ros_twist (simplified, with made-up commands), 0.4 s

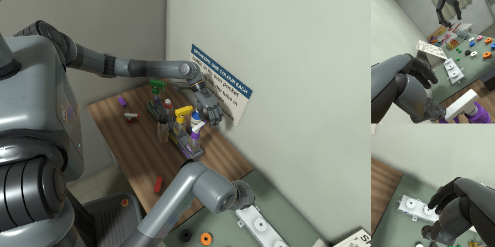R 496 -278 288, 0 0 -100, 100 0 0, 33, tips 17 22 123, 26 72 124, 6 71 124, -15 71 121. L 584 58 253, 9 -34 -94, -26 90 -35, 43, tips 17 -17 124, 26 -76 125, 6 -76 125, -15 -76 121. Base. Camera 234 -415 907, 30 57 -77, 93 -36 9

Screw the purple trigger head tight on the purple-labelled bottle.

right_twist: {linear: {x: 0.000, y: 0.000, z: 0.000}, angular: {x: 0.00, y: 0.00, z: 0.00}}
right_gripper: {position: 0.033}
right_thumb: {thumb_x: 0.000, thumb_y: 0.000, thumb_z: 0.000}
right_index: {index_x: 0.000, index_y: 0.000, index_z: 0.000}
right_middle: {middle_x: 0.000, middle_y: 0.000, middle_z: 0.000}
right_ring: {ring_x: 0.000, ring_y: 0.000, ring_z: 0.000}
left_twist: {linear: {x: -0.055, y: 0.004, z: 0.002}, angular: {x: 0.46, y: 0.13, z: 0.01}}
left_gripper: {position: 0.043}
left_thumb: {thumb_x: 0.000, thumb_y: 0.000, thumb_z: 0.000}
left_index: {index_x: 0.000, index_y: 0.000, index_z: 0.000}
left_middle: {middle_x: 0.000, middle_y: 0.000, middle_z: 0.000}
left_ring: {ring_x: 0.000, ring_y: 0.000, ring_z: 0.000}
cmd_vel: {linear: {x: 0.000, y: 0.000}, angular: {z: 0.000}}
